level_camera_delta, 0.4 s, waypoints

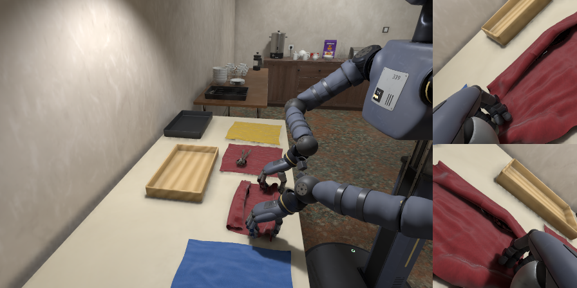R 209 594 808, -1 100 0, -97 -1 24, 39, tips 15 15 124, 21 67 125, 4 69 125, -13 64 122, -28 90 109. L 143 594 594, -1 100 0, 94 2 -34, 37, tips 15 -15 124, 21 -66 125, 4 -68 125, -13 -66 122, -28 -67 109. Base. Camera 1409, 0 44 90, 100 1 0

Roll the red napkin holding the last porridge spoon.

R493503502501500500486t500507500i500492500m500494500r500490500l500500500 L493503503500500500486t500492500i500508500m500507500r500510500l500508500 B500500500
